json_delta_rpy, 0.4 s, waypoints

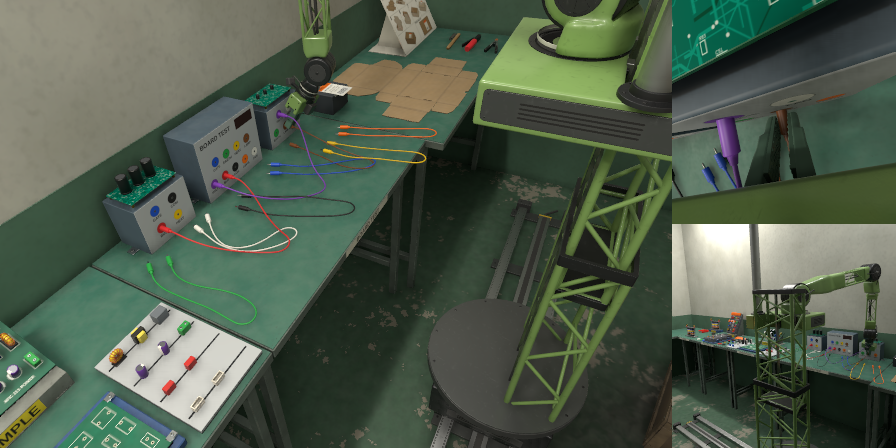R 863 -158 46, 48 18 -86, 0 -98 -20, 12. Base. Camera 37 951 790, 39 -65 -65, -88 -48 -5

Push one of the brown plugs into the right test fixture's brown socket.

{"arm": {"position": {"x": -0.2, "y": 0.0, "z": 0.9}, "rotation": {"roll": -0.4, "pitch": -0.9, "yaw": -0.4}, "grip": 0.26}, "base": {"forward": 0.0, "left": 0.4, "turn_left": 0.0}}
